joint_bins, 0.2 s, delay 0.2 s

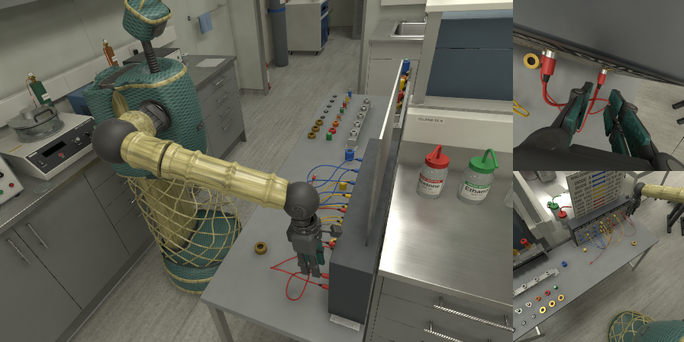R joints 133 52 26 74 -58 -67 10, 824 -638 148, 11 -1 -99, -14 -99 -1, 30. Torso joints 614. Camera 915 -1163 875, -30 74 -60, 95 28 -12

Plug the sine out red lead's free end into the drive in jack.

124 127 128 127 129 132 128 65 128
